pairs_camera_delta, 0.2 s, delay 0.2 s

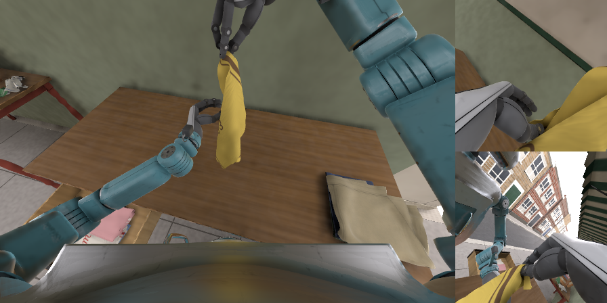R -5 -215 322, -39 66 65, -83 5 -55, 0, tips 19 41 126, 22 52 126, 3 43 122. L -23 -143 489, 85 -43 31, 53 70 -48, 26, tips 15 -26 124, 21 -66 125, 5 -67 125. Base. Head 0 55. Camera 1441, 0 -57 -82

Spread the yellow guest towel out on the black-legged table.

R: position x=+0 y=+0 z=+0 thumb thumb_x=+2 thumb_y=+41 thumb_z=-23 index index_x=-5 index_y=-30 index_z=-16 middle middle_x=+2 middle_y=-5 middle_z=-4 | L: position x=+3 y=+3 z=-2 grip=-12 thumb thumb_x=+0 thumb_y=-5 thumb_z=+0 index index_x=+0 index_y=+9 index_z=+0 middle middle_x=+0 middle_y=+8 middle_z=+0 | base forward=+0 left=+0 turn_left=+0.0
